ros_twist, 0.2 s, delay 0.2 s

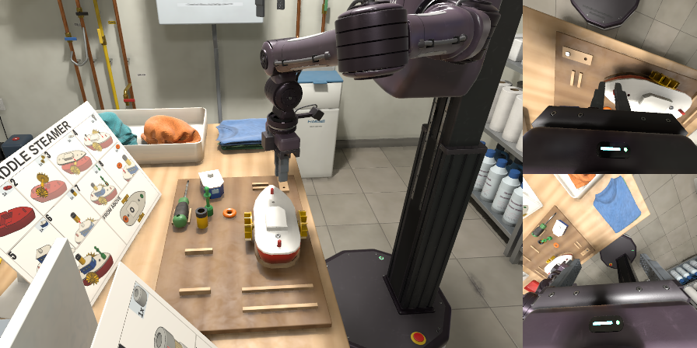R 396 -151 437, 0 0 -100, -53 -85 0, 110. L 395 156 111, 0 0 -100, -22 98 0, 17. Base. Camera 498 950 615, -6 -84 -53, -100 7 0

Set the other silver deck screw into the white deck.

right_twist: {linear: {x: 0.000, y: 0.000, z: 0.000}, angular: {x: 0.00, y: 0.00, z: 0.00}}
right_gripper: {position: 0.110}
left_twist: {linear: {x: -0.015, y: -0.110, z: -0.020}, angular: {x: 0.00, y: 0.01, z: 1.41}}
left_gripper: {position: 0.017}
cmd_vel: {linear: {x: 0.000, y: 0.000}, angular: {z: 0.00}}
